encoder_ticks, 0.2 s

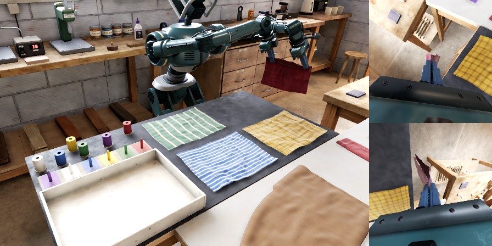R joints 105 -17 -78 55 -85 79 -122, 455 240 231, 16 40 -90, -33 88 34, 2. L joints 112 30 -100 67 76 -100 -132, 614 295 232, 26 43 -86, 33 -88 -34, 3. Torso joints 285. Base. Camera 1316 -977 651, -69 52 -50, 59 81 2
3247,1853,1163,2679,1084,2945,656,2,3320,2386,913,2805,2913,909,542,3,285,0,0,2048

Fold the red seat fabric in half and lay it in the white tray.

3243,1855,1158,2683,1084,2939,657,1,3315,2389,912,2811,2910,913,547,1,290,0,0,2048
